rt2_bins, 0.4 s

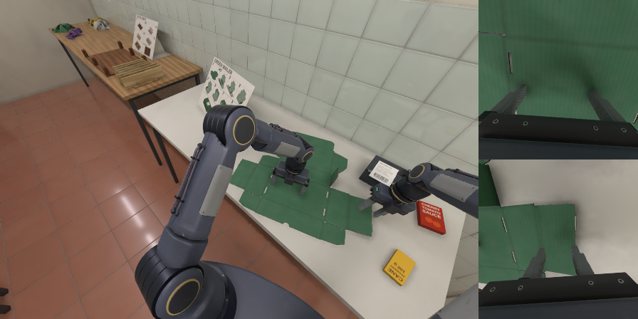R 535 -256 51, 0 22 -98, 0 -98 -22, 44. L 535 39 15, 0 0 -100, -1 -100 0, 110. Base. Camera 43 32 684, 61 28 -74, 42 -91 0

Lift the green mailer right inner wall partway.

0 128 121 111 169 129 127 152 128 128 128 128 128 128 0 128 128 128
